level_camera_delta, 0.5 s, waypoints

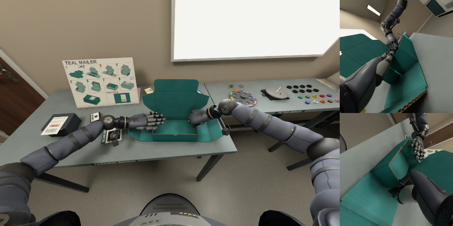R 142 534 392, -1 94 33, -100 0 -5, 0, tips 14 38 124, 22 50 126, 4 50 124, -12 49 121, -28 49 109. L -108 542 377, 46 83 30, -87 50 -5, 26, tips 48 -106 75, 27 -144 97, 4 -150 106, -18 -144 98, -40 -122 85. Base. Head 0 48. Camera 1411, 0 74 67, 100 0 0

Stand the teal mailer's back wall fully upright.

R503509501497501500500t507535482i497479490m501493497r501496498l499499500 L508514493472518500503t502503502i500500500m500497496r500500500l500500500 B500500500
